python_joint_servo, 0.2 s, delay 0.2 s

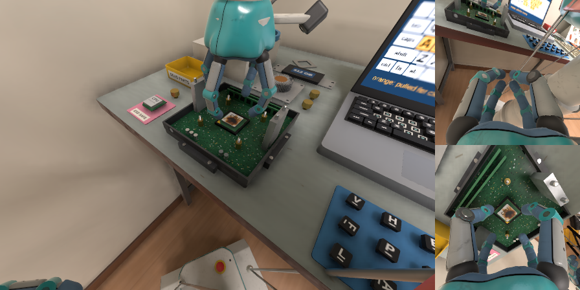R joints 105 42 -114 121 91 -51 -26, 347 -133 912, 0 0 -100, -49 87 0, 62, tips 0 -37 123, 38 0 123, 0 38 123, -38 0 123. L joints -16 55 -45 134 -84 23 -102, 169 99 872, 19 -95 -26, -33 -31 89, 13, tips 0 14 123, 13 0 124, 0 -13 124, -13 0 123. Torso joints 476. Base. Head -21 50. Camera 148 -28 1065, 60 -23 -77, -36 -93 0
right.servo_j([1.839, 0.734, -1.996, 2.112, 1.590, -0.885, -0.447])
right.gripper.move(0.062)
right.move_thumb(0.000, -0.037, 0.123)
right.move_index(0.038, 0.000, 0.123)
right.move_middle(0.000, 0.038, 0.123)
right.move_ring(-0.038, 0.000, 0.123)
left.servo_j([-0.283, 0.962, -0.778, 2.339, -1.466, 0.406, -1.777])
left.gripper.move(0.013)
left.move_thumb(0.000, 0.014, 0.123)
left.move_index(0.013, 0.000, 0.124)
left.move_middle(0.000, -0.013, 0.124)
left.move_ring(-0.013, 0.000, 0.123)
torso.move(0.476)
base.move(0.000, 0.000, 0.000)
head.move(-0.372, 0.873)

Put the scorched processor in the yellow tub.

right.servo_j([1.834, 0.733, -1.998, 2.107, 1.586, -0.883, -0.448])
right.gripper.move(0.051)
right.move_thumb(0.000, -0.028, 0.123)
right.move_index(0.029, 0.000, 0.123)
right.move_middle(0.000, 0.030, 0.123)
right.move_ring(-0.029, 0.000, 0.123)
left.move_index(0.014, 0.000, 0.124)
